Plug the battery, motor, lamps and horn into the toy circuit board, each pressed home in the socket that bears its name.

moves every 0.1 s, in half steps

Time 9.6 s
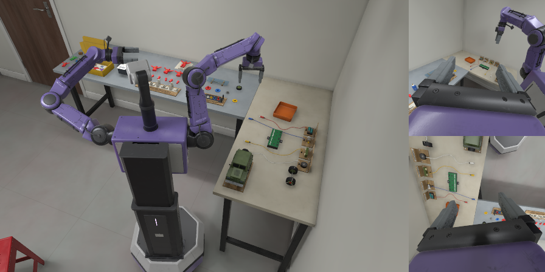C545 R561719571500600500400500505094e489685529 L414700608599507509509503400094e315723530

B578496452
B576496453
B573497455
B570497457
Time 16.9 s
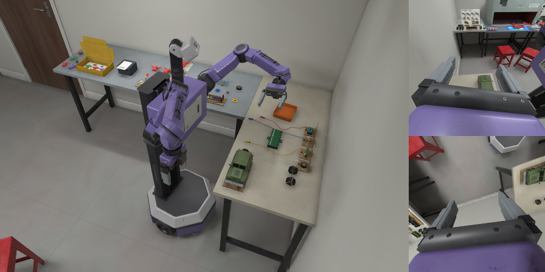C545 R473719419500600500550500587094e470685501 L581735530457533416416519551094e557722647

L540818572544562439500e531484428
L531824623546578441500e530486422
L520808677545592449500e528488419
L511772724544602461500e526492417
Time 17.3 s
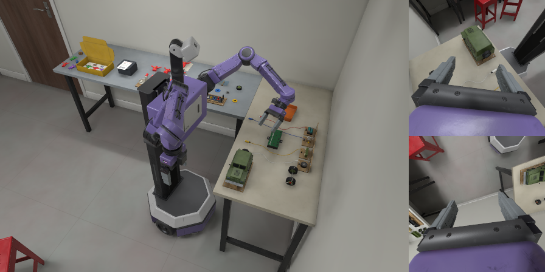C545 R473719419500600500550500587094e470685501 L586787550444566450454524585094e562720636

L504722757542608478500e524496417
L504660773538608494500e520498418
L506600769533602509500e516500422
L507548747528590519500e513502428
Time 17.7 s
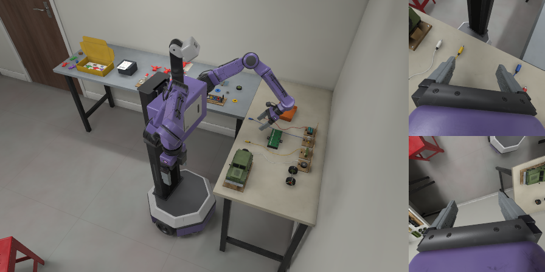C545 R473719419500600500550500587094e470685501 L587813593432573502510507599094e566720623

L510510712525576524500e510502437
L509486668521560524500e507502447
L510478620514544521500e504502461
L505480572510526515500e502502476
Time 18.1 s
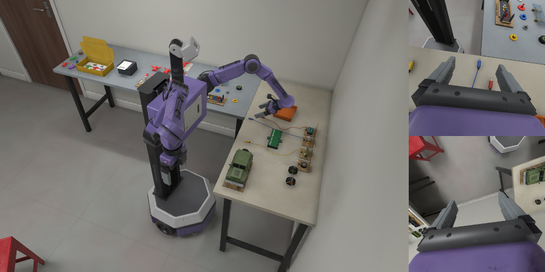C545 R473719419500600500550500587094e470685501 L588812619429563530540501592094e567720615

L503488534505514508500
hold
L500500502
hold
hold
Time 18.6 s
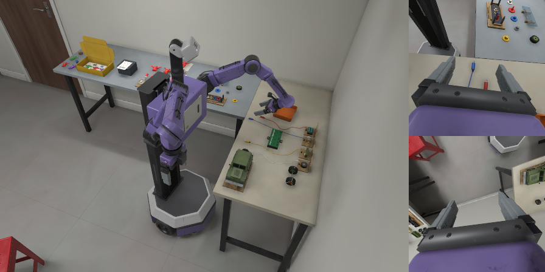C545 R473719419500600500550500587094e470685501 L588811623429560536545500589094e567720613

L488522503500498500460
L475544509500496500460
L465566514500496500460
L463572514500496500474
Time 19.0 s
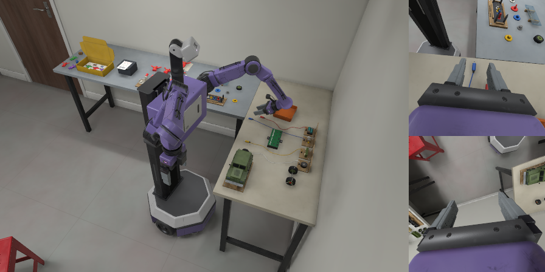C545 R473719419500600500550500587094e470685501 L586815624428560535544500590049e568722614

L467570511500496498500
L473566509500496498500
L481554506500496498500
L486540505
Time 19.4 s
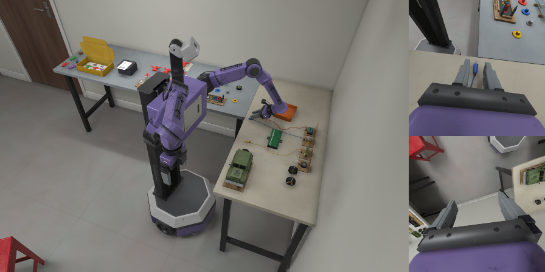C545 R473719419500600500550500587094e470685501 L581827626428560534542500591032e570727615

L492522503
hold
hold
L500500500
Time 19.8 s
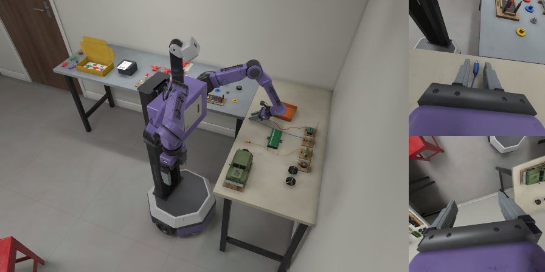C545 R473719419500600500550500587094e470685501 L580830626427560533541500591032e571729615

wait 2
L500502500
L500506500
L498510502
L498512502
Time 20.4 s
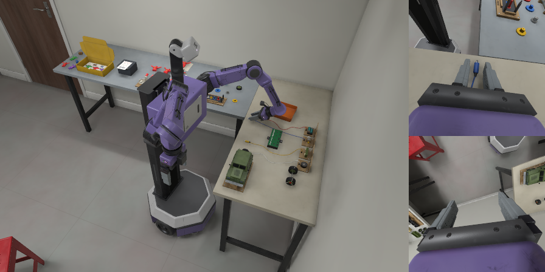C545 R473719419500600500550500587094e470685501 L580831626428560533542500591032e571730615

L500512502
L500512500
L500512500
L500512500
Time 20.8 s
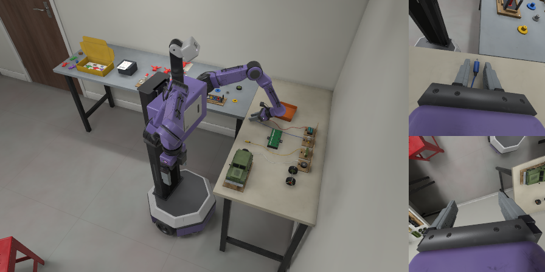C545 R473719419500600500550500587094e470685501 L580833626428560533542500591032e571731615

L500510500
L500510500
L500500500500500500500
hold
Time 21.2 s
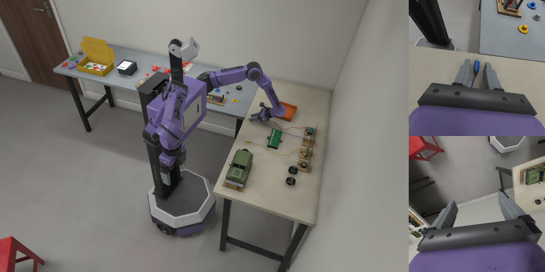C545 R472719419500600500550500587094e470685501 L580833626427560533542500591032e572732614

hold
hold
hold
hold
L500500500500500500468
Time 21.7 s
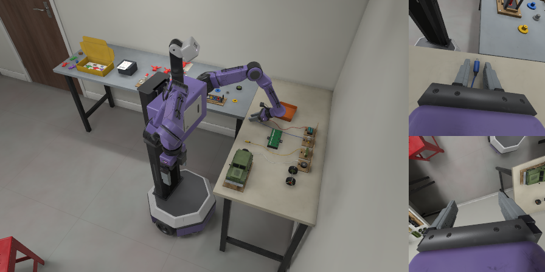C545 R473719419500600500550500587094e470685501 L580833626427560533542500591032e572732614

hold
hold
hold
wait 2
L502480496495500488500
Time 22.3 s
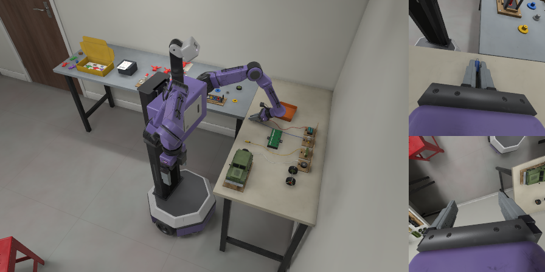C545 R473719419500600500550500587094e470685501 L580833626427560533542500591012e572732614

L505460487492500477500
L511440471486498465500
L515434454484498459500
L522438439482498458500
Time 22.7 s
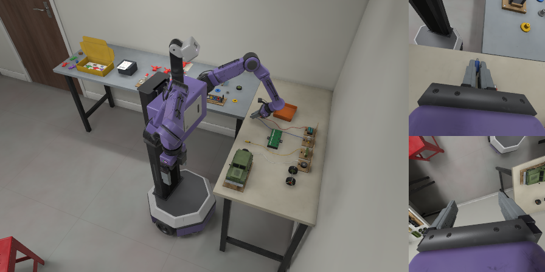C545 R473719419500600500550500587094e470685501 L581825622440575528541499591012e566719618

L529446431482500458500
L532456424482498458500
L532462422481498456500
L532468420481498456500e455448511
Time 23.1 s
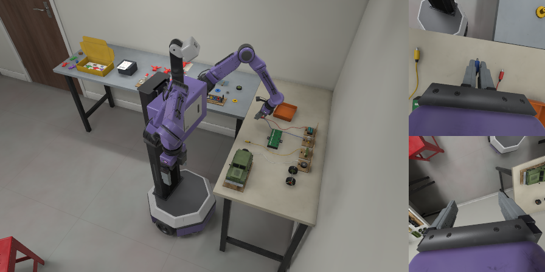C545 R473719419500600500550500587094e470685501 L586818611458588520540498592012e558706619

L532472420481498456500
L534478420479498456500
L534482420479498456500
L534486420479500456500
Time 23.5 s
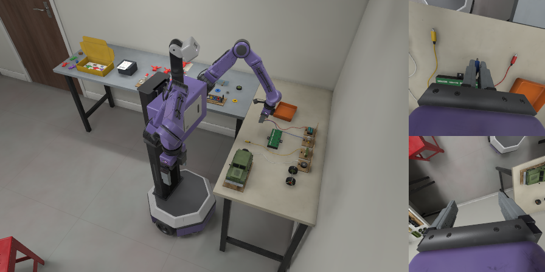C545 R473719419500600500550500587094e470685501 L591814598481598510539498592012e551699620

L534488418481500456500
L534492418481498456500
L534496420481498456500
L534502422481498456500
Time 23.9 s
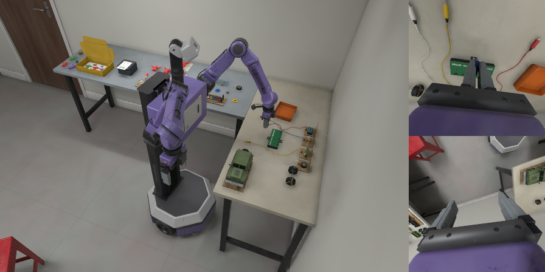C545 R473719419500600500550500587094e470685501 L597813585506600500538498593012e547695614

L534506422481500456500
L536512424479498456500
L537518426479498456500
L536524436479498456500
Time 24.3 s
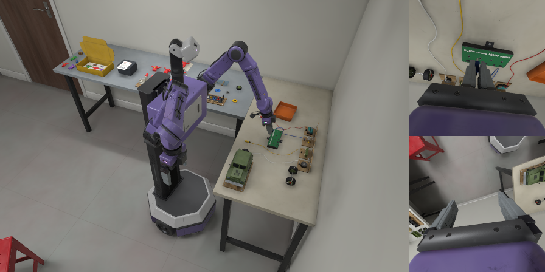C545 R473719419500600500550500587094e470685501 L603815571533594488536499593012e544693601

L531530447481498456500
L522530464484500457500
L514526478486500463500
L509516491489500473500
